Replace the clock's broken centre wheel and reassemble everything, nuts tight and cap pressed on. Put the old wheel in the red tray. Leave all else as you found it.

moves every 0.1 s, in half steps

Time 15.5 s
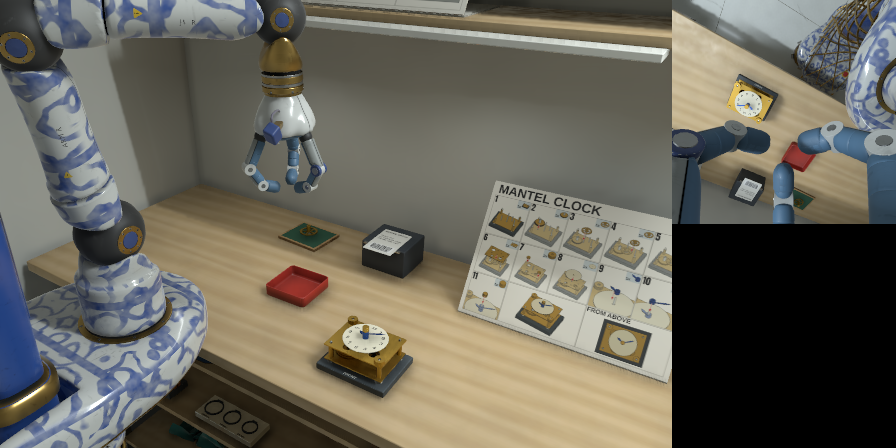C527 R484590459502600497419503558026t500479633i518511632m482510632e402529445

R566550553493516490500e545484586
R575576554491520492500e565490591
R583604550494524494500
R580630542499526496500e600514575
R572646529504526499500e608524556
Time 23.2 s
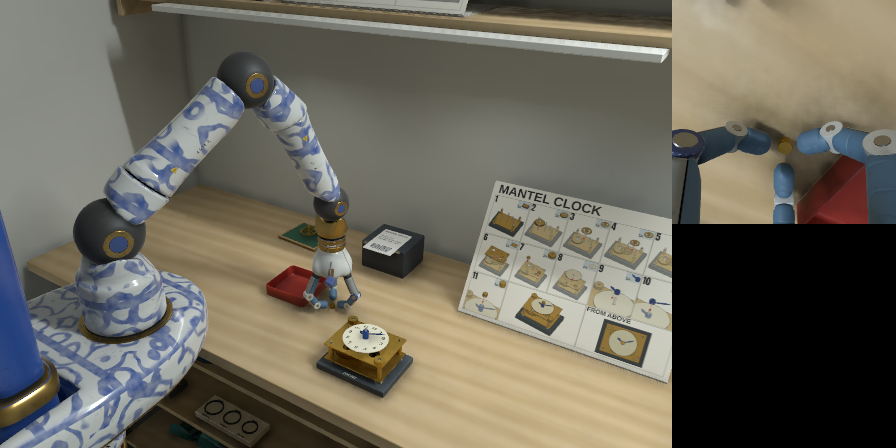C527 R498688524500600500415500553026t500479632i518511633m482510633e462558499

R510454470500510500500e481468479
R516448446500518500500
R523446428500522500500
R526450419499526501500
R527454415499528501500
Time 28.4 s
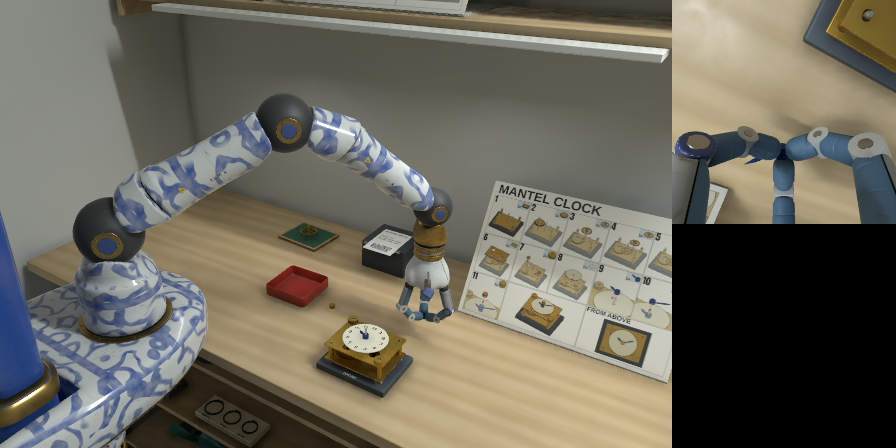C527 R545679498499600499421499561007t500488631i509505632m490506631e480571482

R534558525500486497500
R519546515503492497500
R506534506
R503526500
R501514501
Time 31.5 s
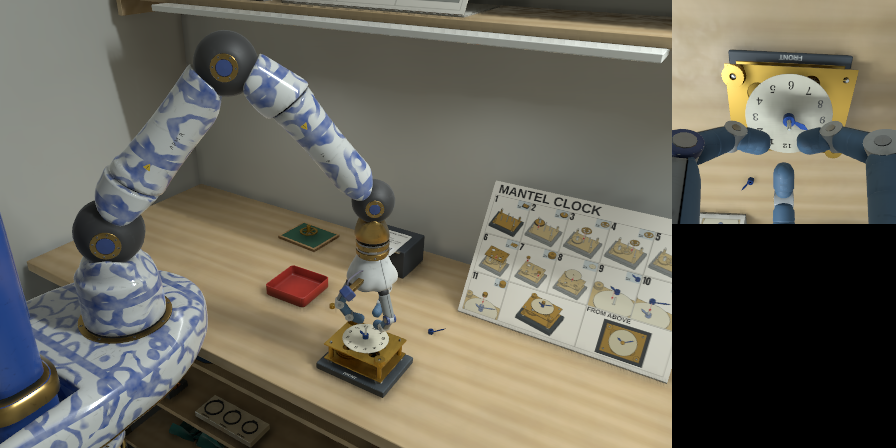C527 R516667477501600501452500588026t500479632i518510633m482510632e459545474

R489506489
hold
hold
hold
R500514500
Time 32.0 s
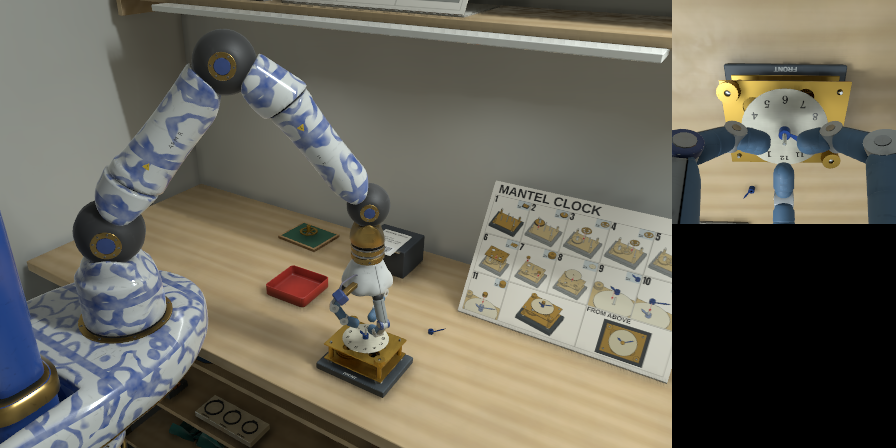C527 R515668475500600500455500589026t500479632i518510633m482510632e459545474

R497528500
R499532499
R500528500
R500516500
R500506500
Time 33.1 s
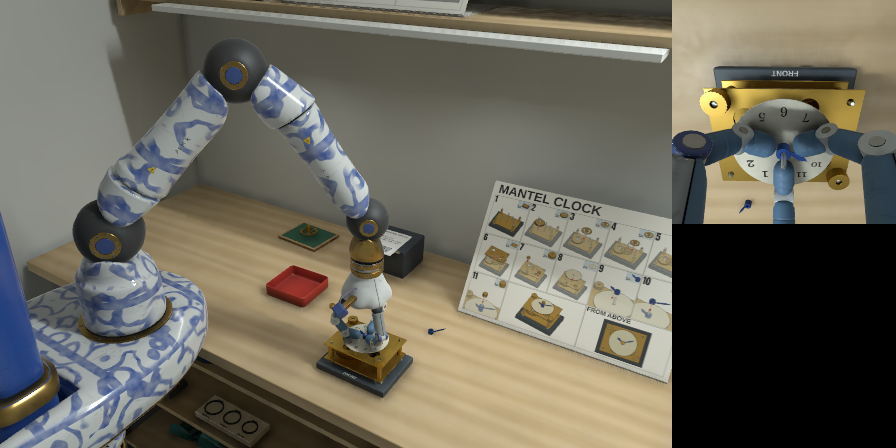C527 R515674475500600500455500589017t500485632i514508632m486508632e463548474

Rm504498501
Rt500503500i496498500
Rt500504500i496498500m504498500
Rt500503498i496498497m504498497
Rt500505496i493496494m507496494
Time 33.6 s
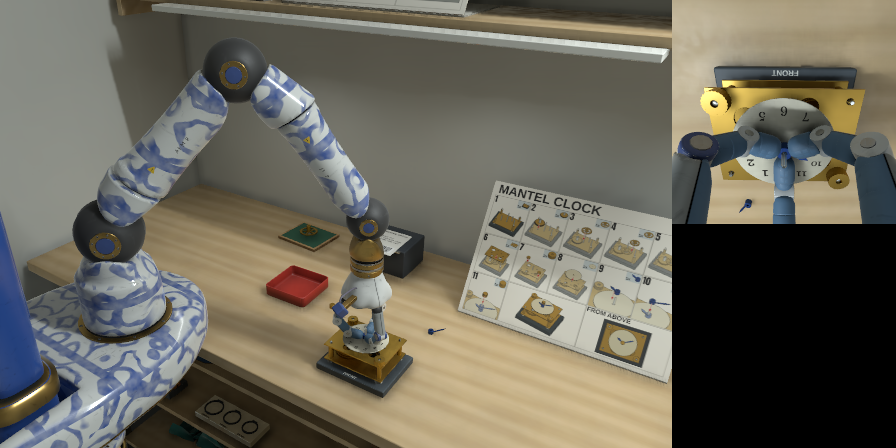C527 R515674475500600500455500589008t500488633i511506633m489506633e463548474

Rt500507495i490494492m510494492
Ri491495493
Rt500506496m509495494
R500490500
R500474500
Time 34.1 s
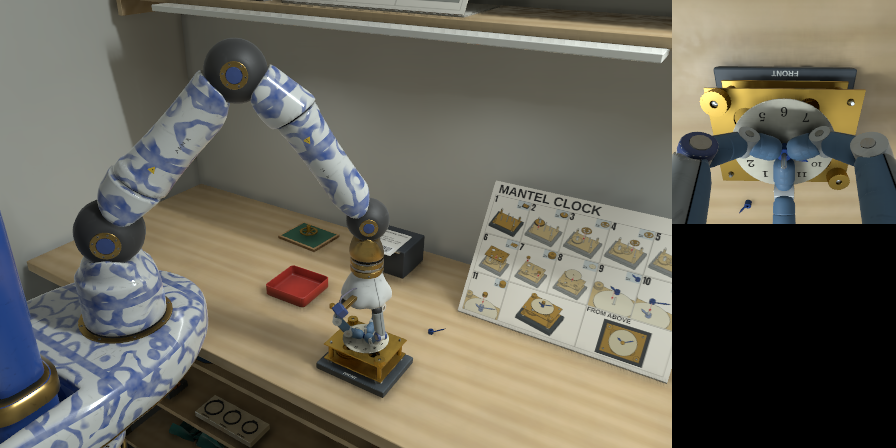C527 R515674475500600500455500589007t500489632i510506631m490506631e462548474

R500460500
R500454500
R513450498
R537446497
R562468494
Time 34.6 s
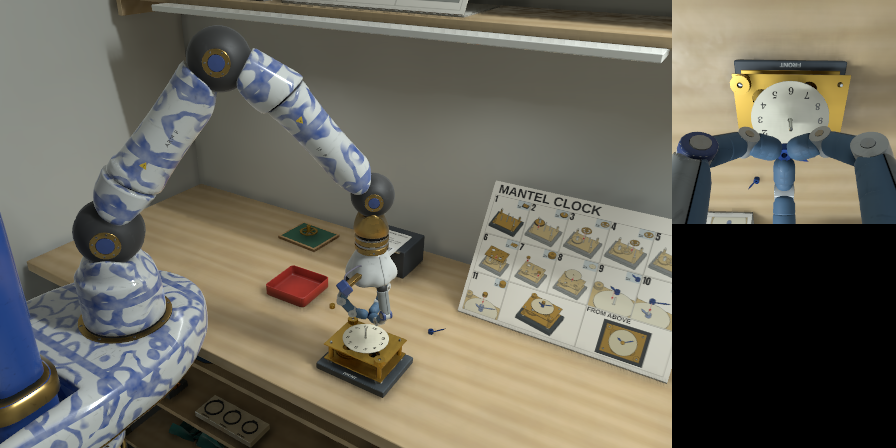C527 R518661475500600500454500589007t500489632i510506631m490506631e457544473

R581504492
R586538492
R583554492
R578562492
R575566492
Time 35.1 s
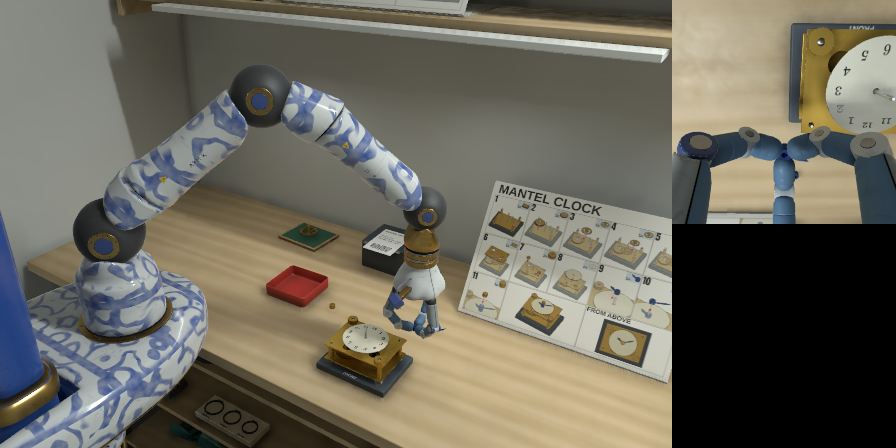C527 R540670473499600500454500589007t500489632i510506631m490506631e474560473

R569572492
R562574494
R548566497e538576504
R531552497
R517540500
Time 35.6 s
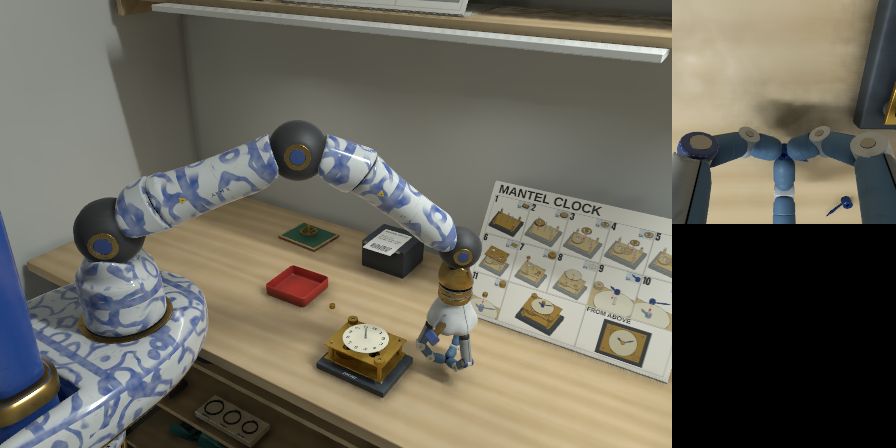C527 R554686472499600500455500589007t500489632i510506631m490506631e486581472

R506532500
R501520499
R500508500
R500502500
hold
hold
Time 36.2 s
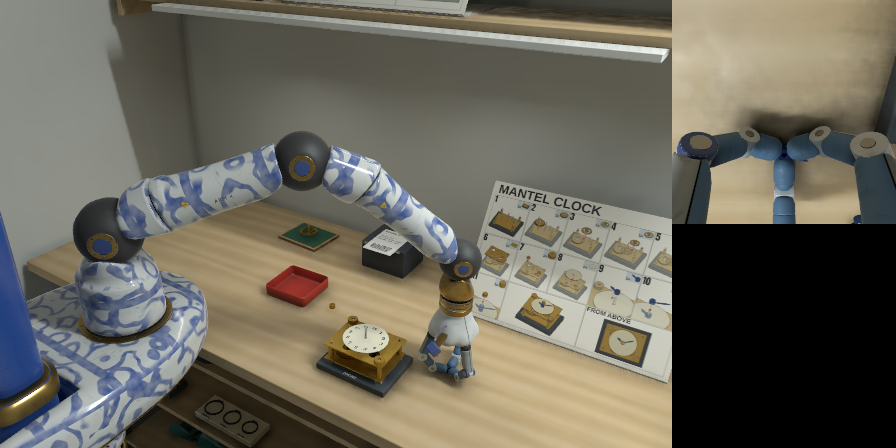C527 R555692472500600500455500589007t500489631i510506631m490506631e487584472

Rt500503498i496497497m504497497
Rt500500499i499500500m501500500
Rt500499500i501500500m499500500
R500500500t500498500i501501500m498501500
Rt500498500i502501500m498501500
Rt500497500i503502500m498502500
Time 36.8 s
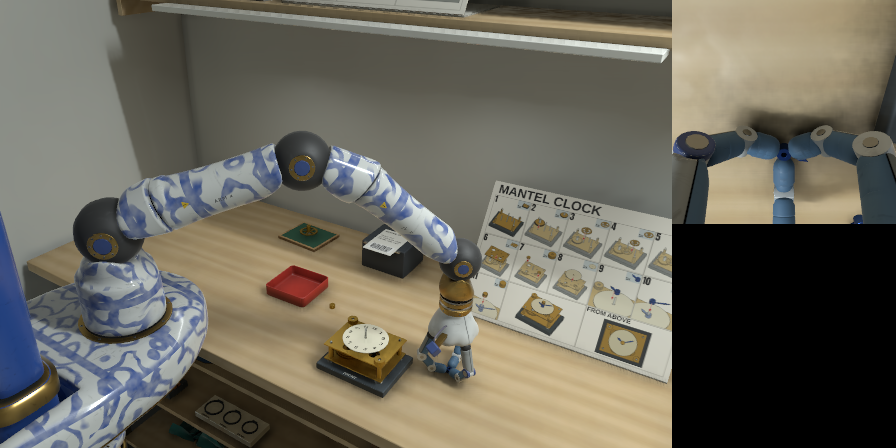C527 R555692472500600500455500589011t500487632i511507631m488507631e487584472

Rt500490500i509505500m492505500
Rt500485502i514508501m486508501
Rt500480502i516509504m484509503
Rt500478507i518511511m482510510
Rt500471513i519511515m478512516
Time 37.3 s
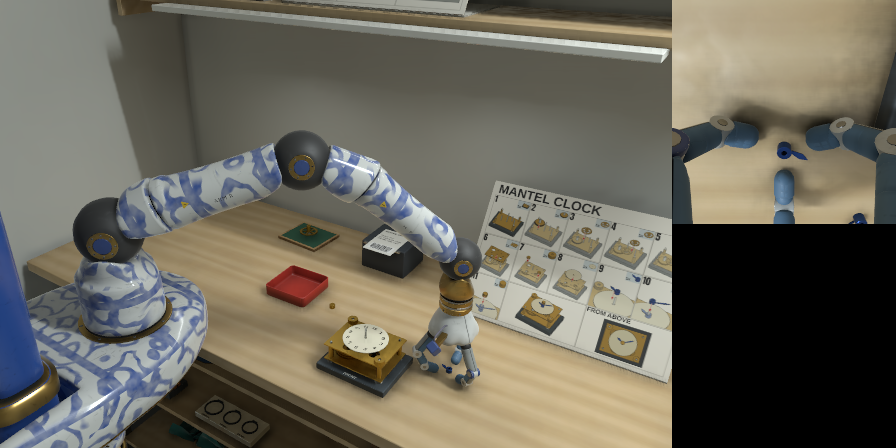C527 R555691472501600500455500589047t500465635i525515634m474515634e487584472

Rt500476511i529516514m474514514
Rt500481507i532518509m469517509
Rt500489502i534519504m467518503
Rt500491500i525513502m478512501
Rt500492500i513507500m493503499
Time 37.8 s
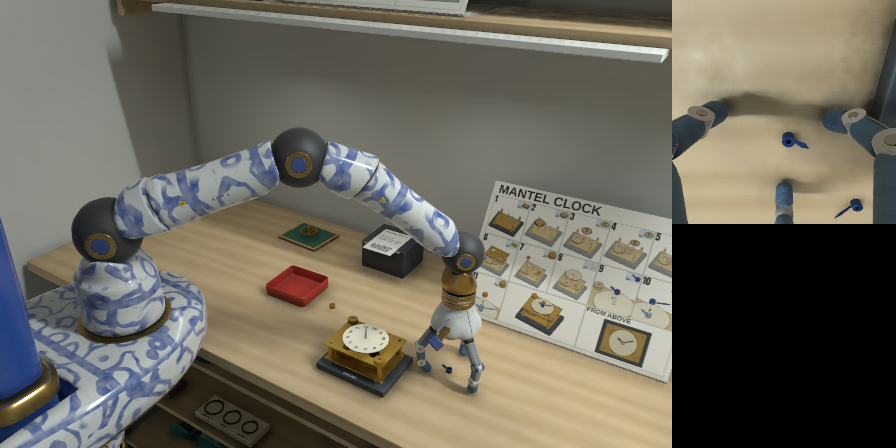C527 R556688472501600501455499589095t500439646i540523647m449530648e487583471

Rt500500501i509506501m506496499
Rt500509501i509506501m509495500
Rt500511500m506497501
Rm507497501
Ri508506502
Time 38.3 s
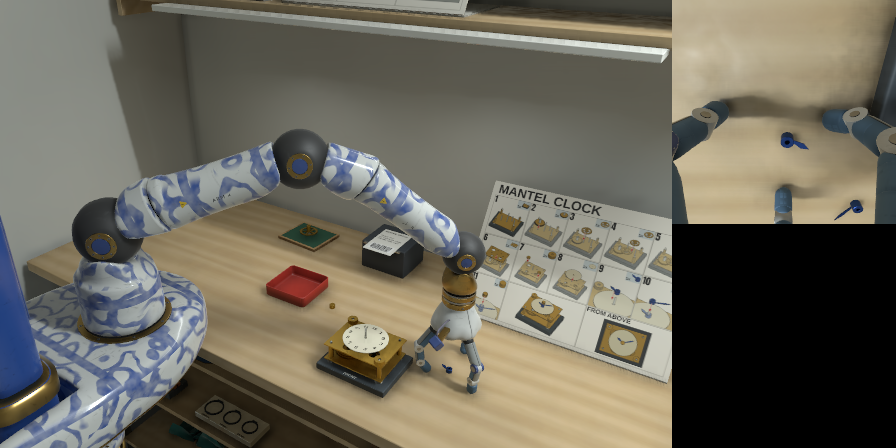C527 R556688472500600501454499589099t500439646i540522645m443532646e487583472

hold
R493518501
R493500501
R490470502497504500500m507497501
R487436502499510499500m506497500
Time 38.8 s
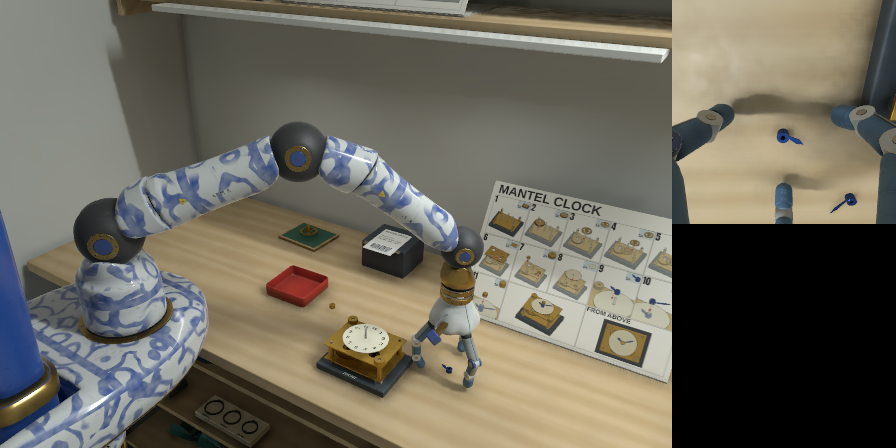C527 R554684472500600500456500590097t500444646i547527647m449529647e486580472

R476416502499524499500
R460410503500542500500m502499500
R442418508500562500500
R425432508501580501500
R412450509501594501500
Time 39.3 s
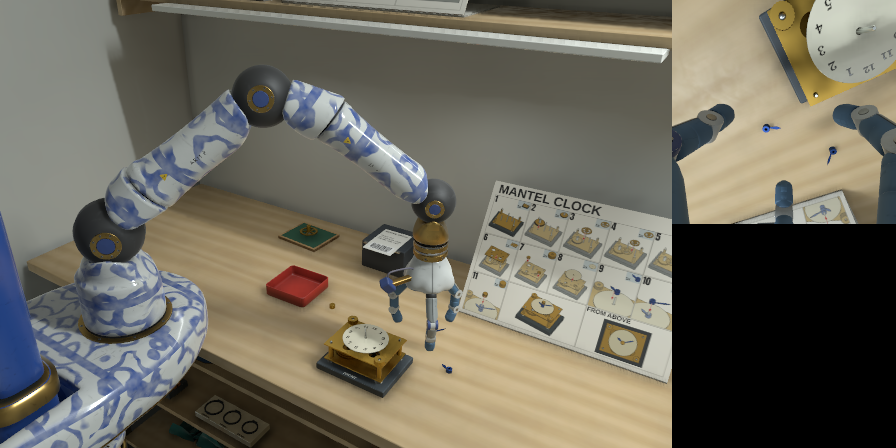C527 R542664473501600500500500600096t500444646i548528647m452528646e472559476

R407468509500600503500
R404484509500602503500
R407502509501600501500e445464536
R422516508501584501500
R448524508500556503500
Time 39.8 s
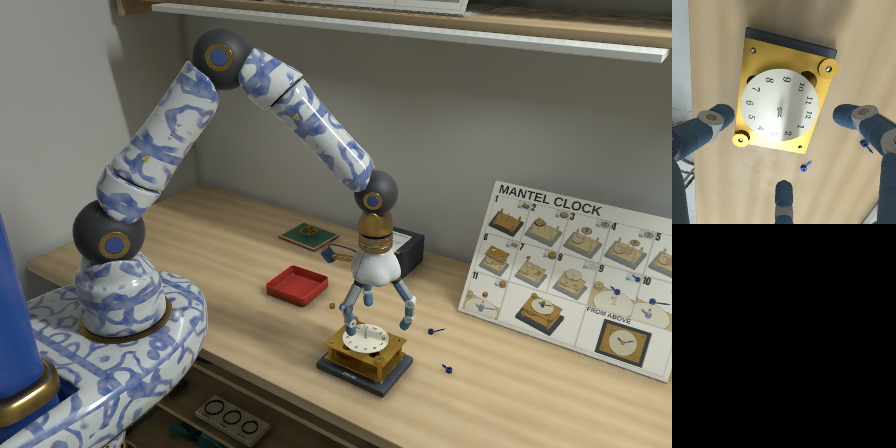C527 R517662475501600500580499559095t500444646i548528647m452528646e456546484

R470524502500532503500
R487512502500514503500
R497502500
hold
hold
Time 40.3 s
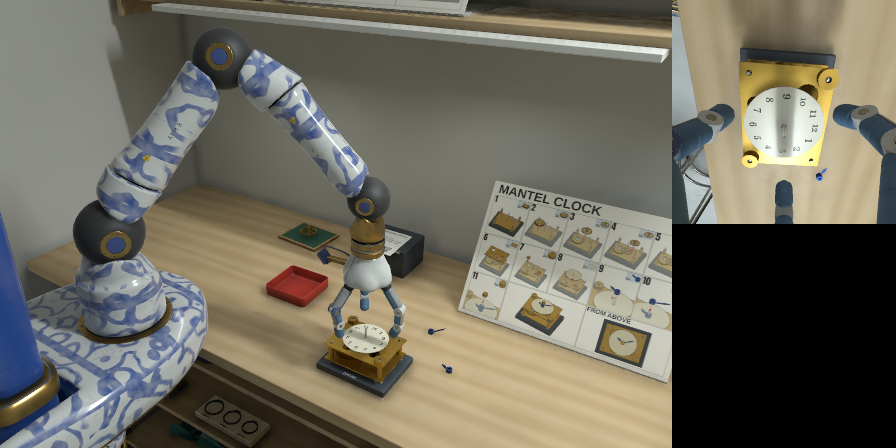C527 R515665475500600500586500551095t500444646i548528647m452528646e456546486

R500514500
R500528500
R503534500
R501530499
R500518500
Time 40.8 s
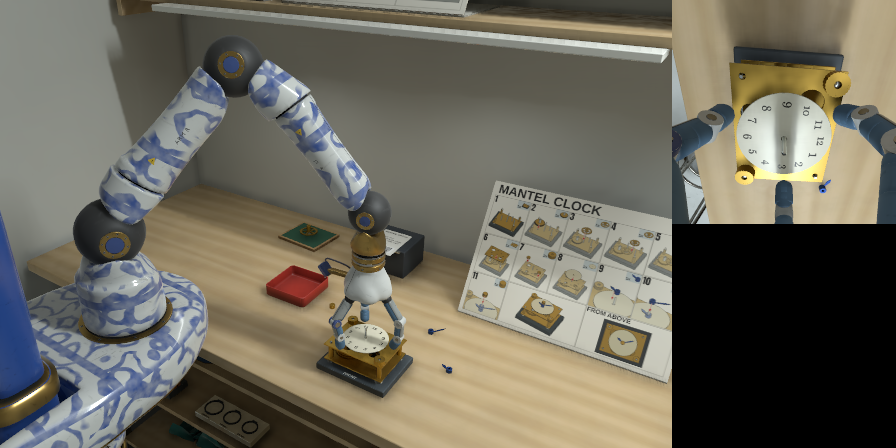C527 R515672475500600500586500551095t500444646i548528647m452528646e460549486

hold
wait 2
Rt500502500i498499500m503498500
Rt500508500i493496500m508496500
Rt500511500i490494499m511494499
Rt500510499i490494497m511494496
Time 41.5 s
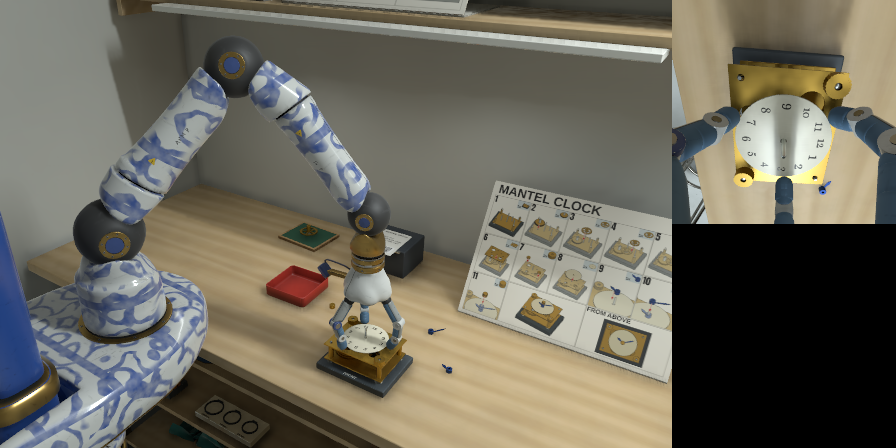C527 R515672475500600500586500551082t500451646i543525647m458525646e460549486

Rt500502499m503498498
Rt500504500i495497500m504497501
Rt500505500i496497501m503497502
Rt500511500i492495501m509495501
Rt500510499i489494500m511494499
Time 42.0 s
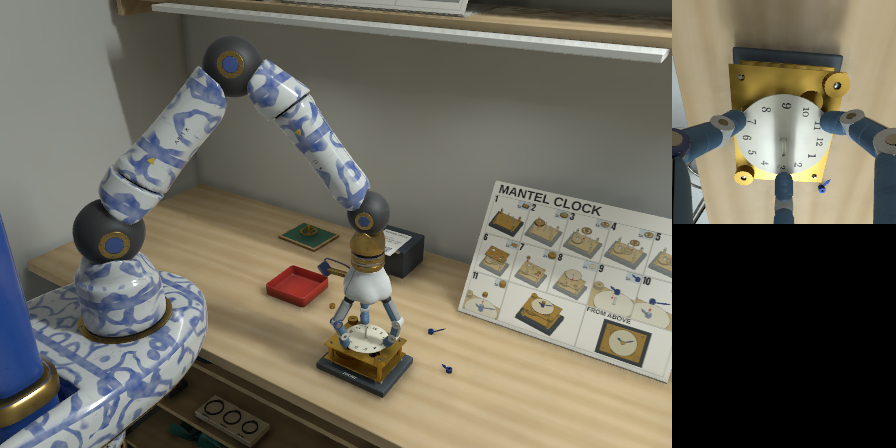C527 R515671475500600500586500551070t500457646i537521645m463521646e460549486

R500504500t500509498i488493497m513493496
Rt500509498i487493496m514492495
R499502499t500510498i486493496m515492495
Rt500511498i484492496m516492495
Rt500512498i483492496m517491495
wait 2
R500494500
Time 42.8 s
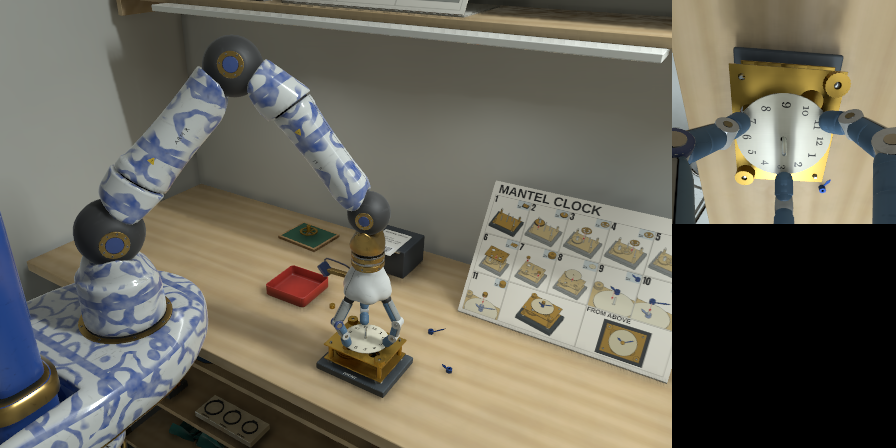C527 R515671475500600500586500551069t500459646i537521646m463521645e460549486

R500486500
R500478500
R500472500
R500464500
R499452501
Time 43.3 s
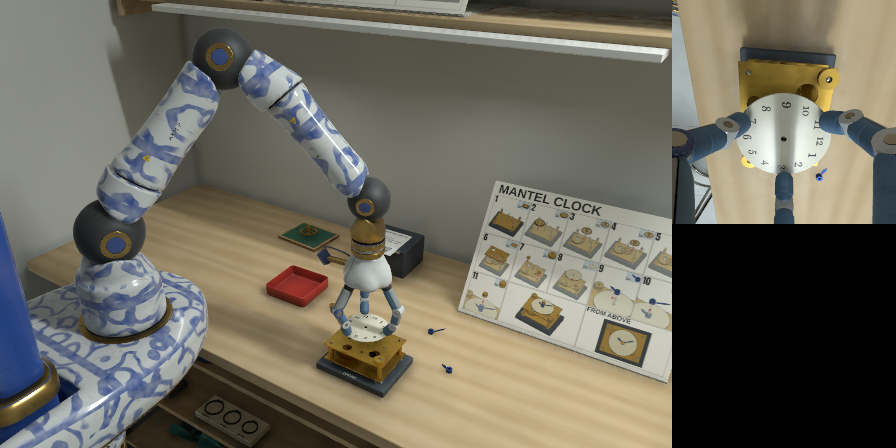C527 R515665475500600500586500551069t500459646i537521646m463522645e456546485

R492440509499504499500
R483434520496510496500
R464458540493520493500
R447492557490528490500
R440526567489534486500
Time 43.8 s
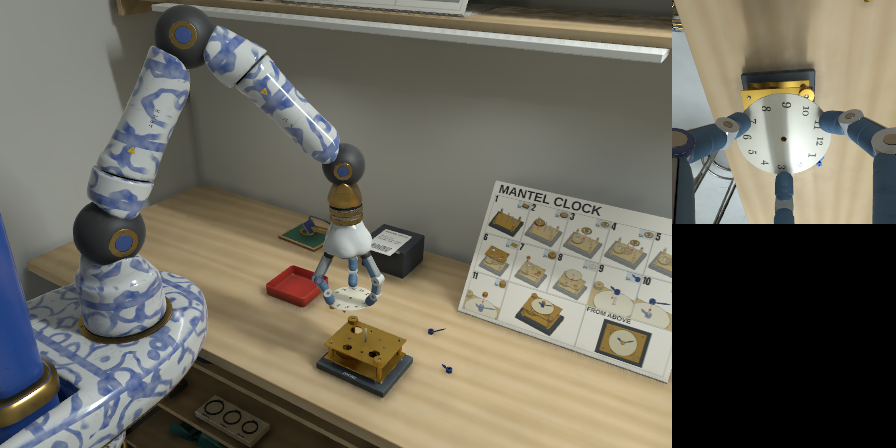C527 R506654485506600494593496536068t500459646i537521646m463522645e442538488

R440548567489534486500
R441564563490532487500e470520577
R445572559493530487500e475532585
R450580554494526486500
R457582547496522487500
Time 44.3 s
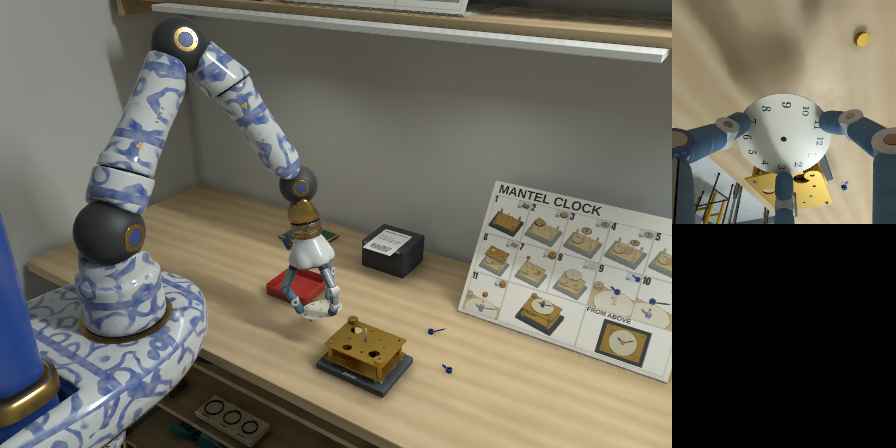C527 R492671499515597483598487511068t500459646i537521646m463522645e433545509

R469568531497516492500m516489495
R480556517499510496500
R492542509
R497528503
R500514500
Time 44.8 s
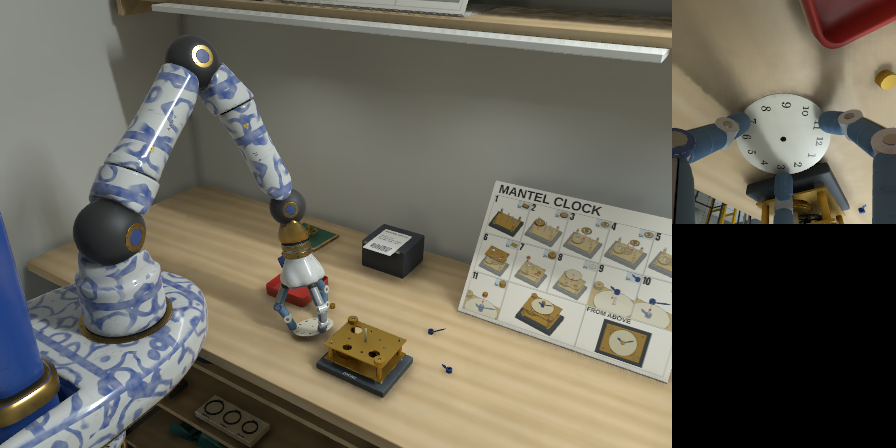C527 R487685503518596480598483503068t500459646i537521646m463521645e435554519

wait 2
Rt500508498i488493497m513493497
Rt500503499i496498499m504498499
Rt500499501i500500501m500500501
Rt500498501i501501501m499501501
Rt500497501i503501501m498501501
Rt500496501m497502501
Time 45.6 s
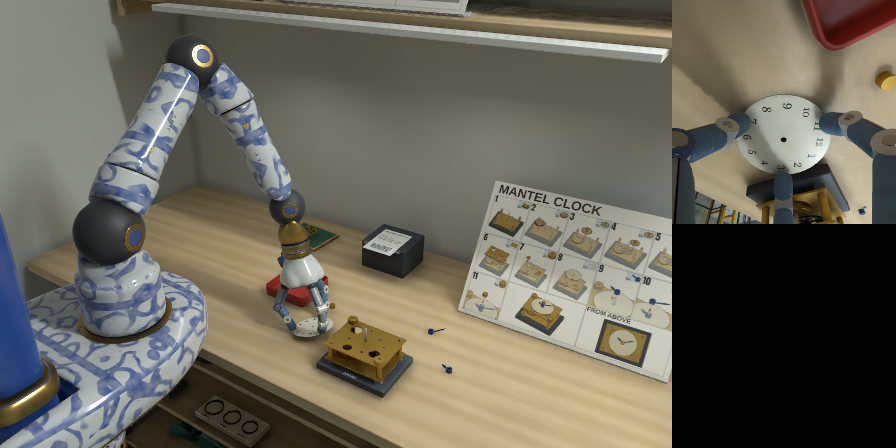C527 R487685503518596480598483503069t500459646i536522646m462521646e436554519

Rt500492501i508504501m493504501
Rt500487500i511506501m490506500
Rt500485499i511506500m490506500
R501502499501500499500t500487499i504502500m494504500
Rt500490500m500501500
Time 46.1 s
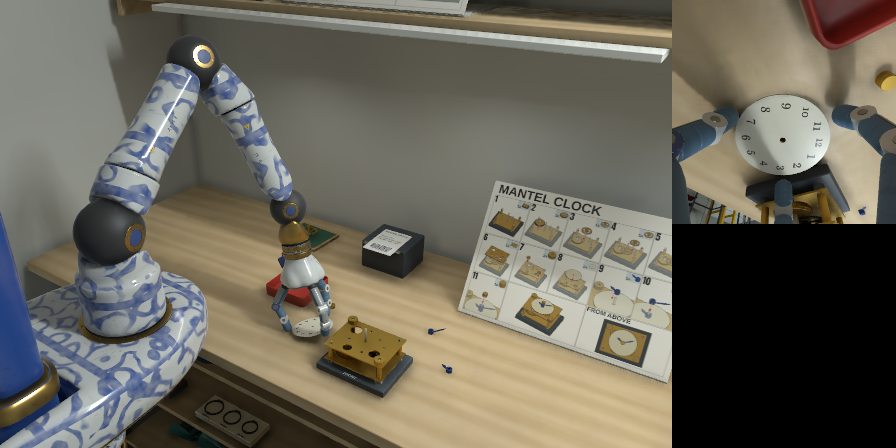C527 R488686503518596481598483503093t500447646i547528647m451527647e436554519

Ri499499500m502499500
R497500500t500494500i499499500m503499500
R497490503
R497478503t500497500
R499482501t500504500
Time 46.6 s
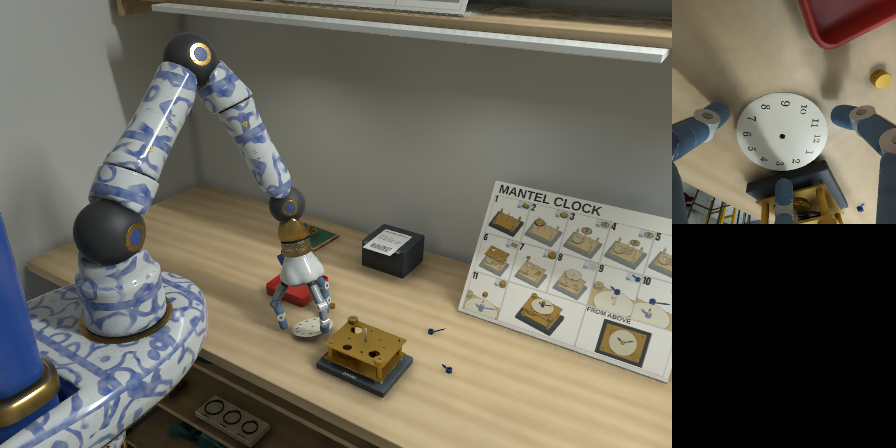C527 R487683504518596481598482503095t500440646i546527647m454527647e434553518

Rt500506501
R500498500
Rt500503500
R500496500i498499500m502498500
R501480499500504500500t500506500i493496500m507496500
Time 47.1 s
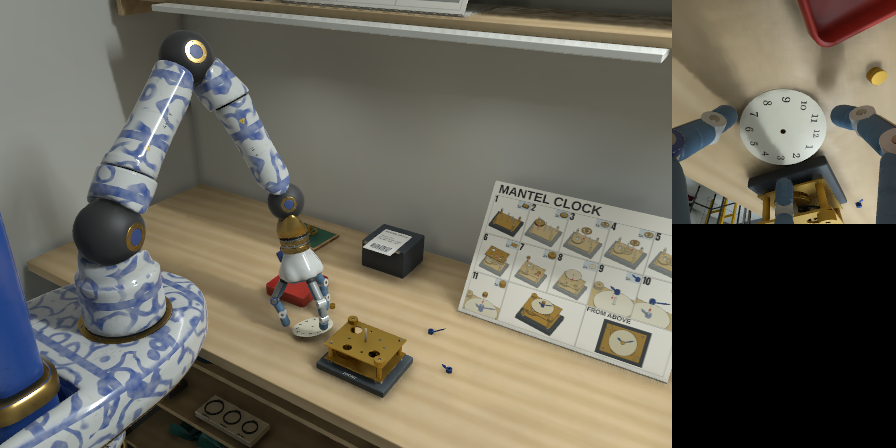C527 R487682504518596481598482503091t500447647i546527647m454527647e433552518

R504460493501512499500t500511498i490494497m510494497
R515452476510544493500t500512496i490494494m510494494
R531454460518580490500t500511492i490494490m510494490
R539460449523602488500t500511490i489494489m511494489
R540468444523608488500t500512490i490494492m510494492
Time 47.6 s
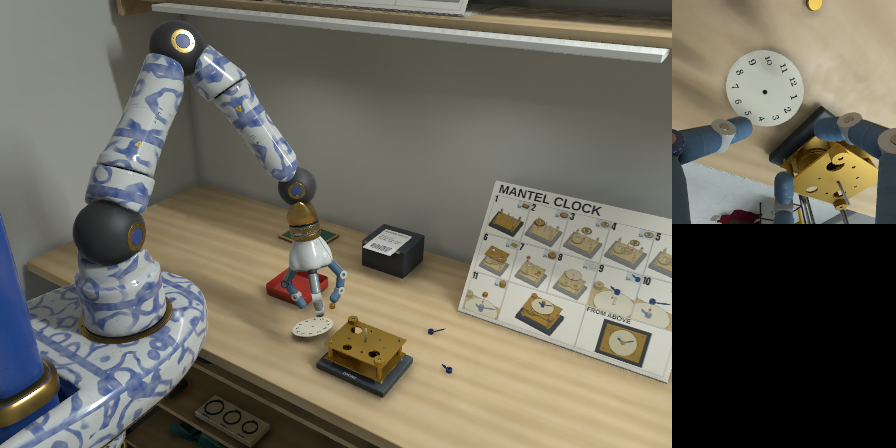C527 R492672498515597483590479461058t500462641i532518639m468518639e431547513

R540474442523612488500t500509494i491495496m509495496
R542476443521612490500i492495498m508495498
R542480443520612491500t500502499i495497499m505497499
R540482444515610493500t500503500i496498500m504498500
R542484443516614496500t500506500i498499500m502499500
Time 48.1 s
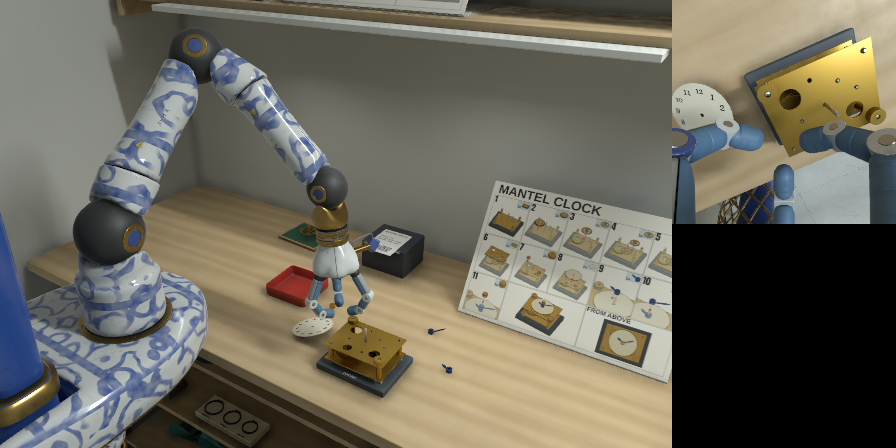C527 R503665483510599490507489401033t500473633i520511633m480511633e440551513

R540486444516614496500t500503500
R540488444514612497500t500504498i496498497m504498497e554544508
R540490444513612498500t500500499i499500500m501500500
R540494444510612501500t500502499i496498498m504498498
R538500447509608503500t500501501i501501501m498501501
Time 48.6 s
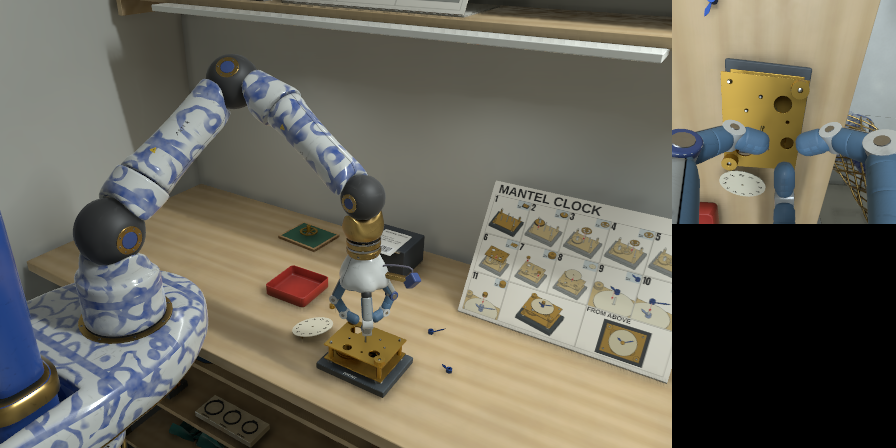C527 R515662467502600497411501454024t500478632i517510632m484510632e456563513

R532512456507590501500
R522524469504566501500
R511532483501536501500
R506534494
R500522500
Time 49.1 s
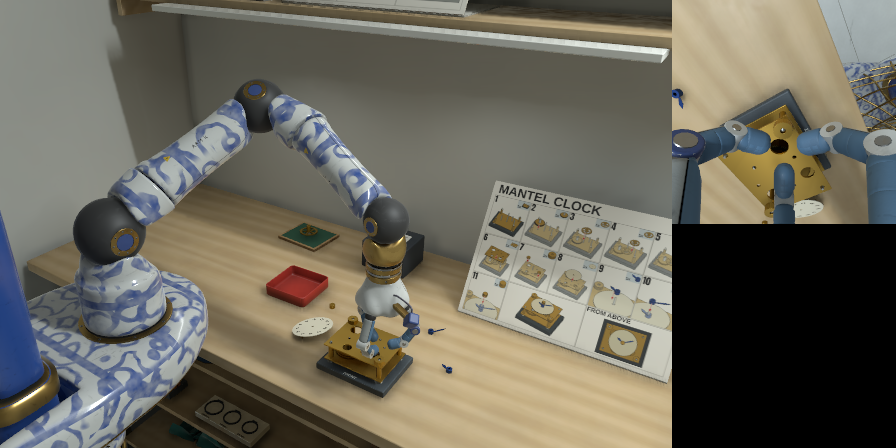C527 R521668460499600500400499505026t500479633i517510632m482511632e466572510

hold
hold
hold
R500514500
R500528500
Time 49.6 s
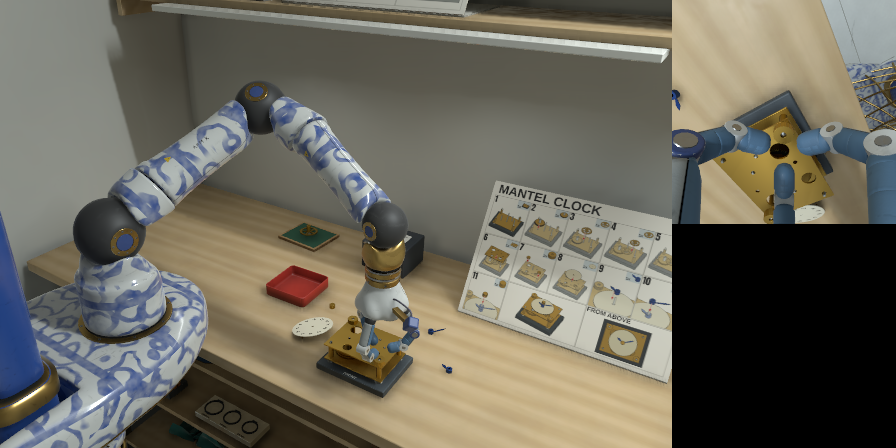C527 R521670460500600500400500504026t500479633i518510632m482511632e467573510

R501534499e511520503
R501530501e510520504
R500518503e504510501
R500506500e500502500
hold
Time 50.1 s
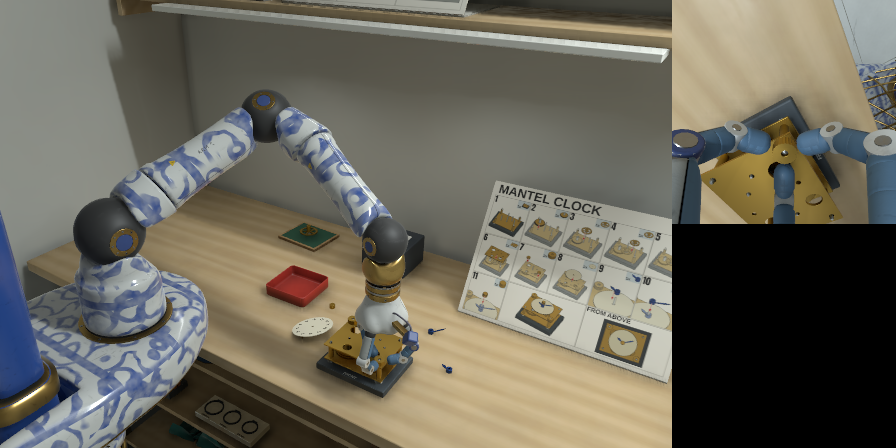C527 R521677460500600500400500504026t500479633i518511632m482511632e469577510

hold
Rt500503500i498499500m502499500
Rt500505500i496498500m504498500
Rt500505500
Rt500504500i496497500m504498500
Rt500501499i498498499m502498499
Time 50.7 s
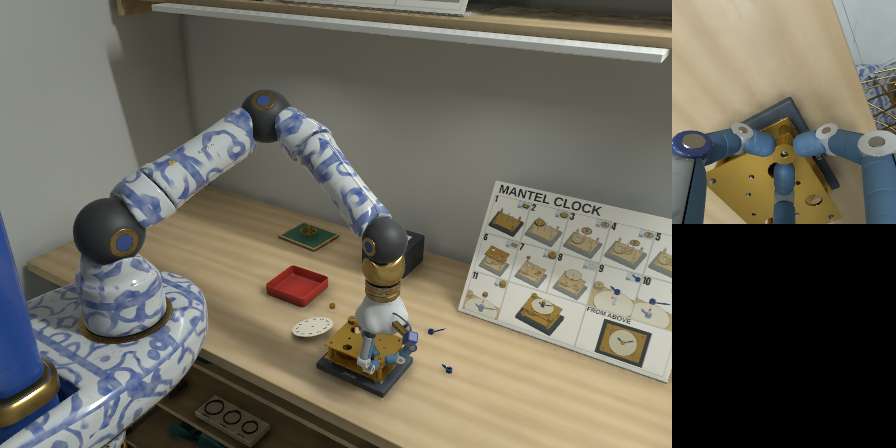C527 R521677460500600500400500504017t500484633i514509633m486509632e469577510

Rt500504496i493495495m507496495
R500500500500498500500t500506495i490494492m509494493
R500498500500494500500t500507495i489494492m510494493
R500498500500488500500m509495494
R500498500500476500500
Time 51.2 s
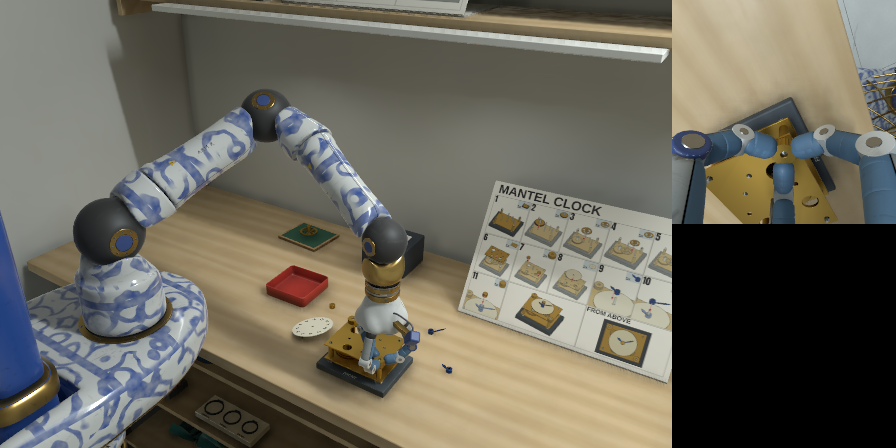C527 R521677460500600500400500497014t500485631i513508631m487507631e469576510

R500498500500462500500
R500498500500432500500i491493493e500484489
R500498500500402500500
R500498500500390500500t500507496i491492492m511496493
R500498500501386501500t500508495i489491491m512495492e498474476
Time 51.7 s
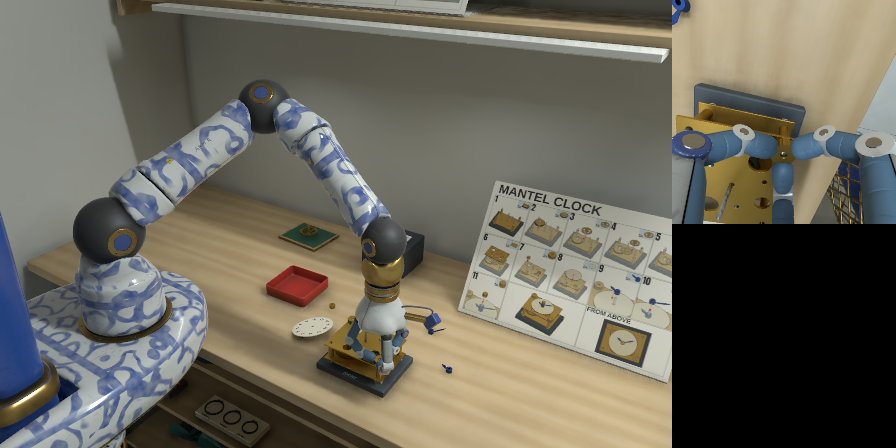C527 R521677460500600500424500435014t500485631i512508631m487506631e469571506

R500498500501384501500t500509494i487490489m514494490
R501498501500386500500t500510493
R500498500500386500500
R500498500500386500500t500510494
R500498500500386500500m515494490e498478470
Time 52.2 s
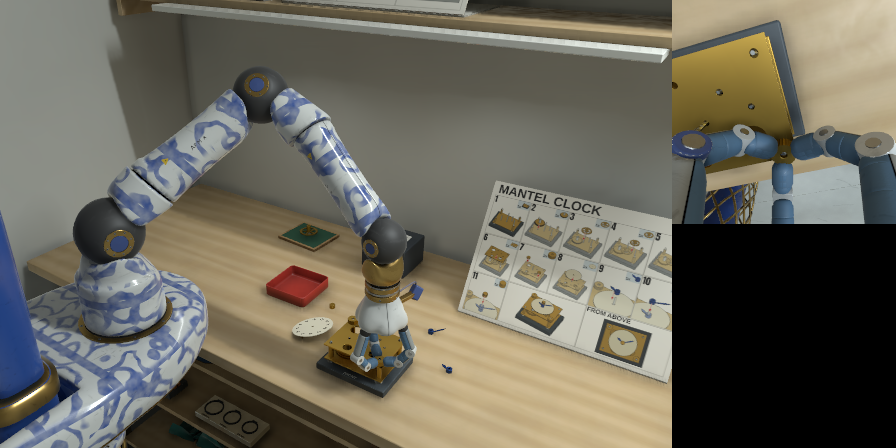C527 R521677460500600500532500405013t500485631i512508631m487506631e469564497

R500498500500386500500
R500498500499386501500
R500498500499386501500
R500498500501386501500
R500498500501386501500
